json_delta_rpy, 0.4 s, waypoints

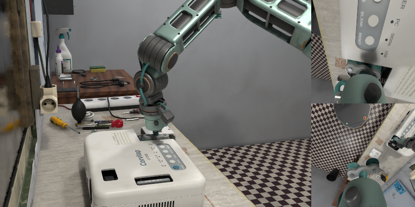R 456 50 1139, 0 0 -100, 0 100 0, 40. L 505 320 798, -4 -14 -99, 79 60 -12, 0. Camera 127 1036 1154, 45 -85 -28, -88 -48 2

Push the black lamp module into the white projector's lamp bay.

{"right": {"position": {"x": 0.1, "y": 0.6, "z": 0.0}}, "left": {"position": {"x": -0.5, "y": 1.3, "z": 3.2}, "rotation": {"roll": -0.1, "pitch": 0.0, "yaw": 0.0}, "grip": 1.00}}
